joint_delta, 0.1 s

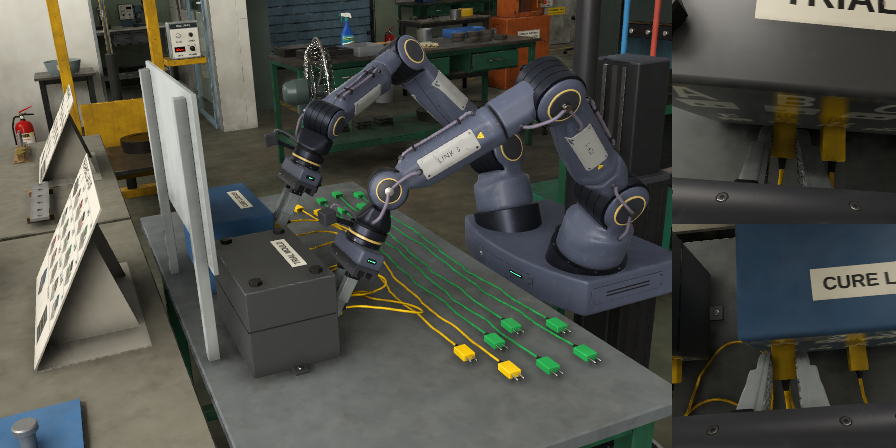R joints -10 44 15 71 -49 51 41, 664 -84 974, 50 1 -87, 0 -100 -1, 21. L joints -1 41 3 79 -37 34 23, 666 211 906, 50 -1 -87, -1 -100 1, 21. Torso joints 453. Camera 1033 1238 1456, -33 -88 -35, -93 37 -6

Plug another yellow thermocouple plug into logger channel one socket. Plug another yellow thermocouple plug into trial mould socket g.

R499499500501501501501515 L500499500501501501500515
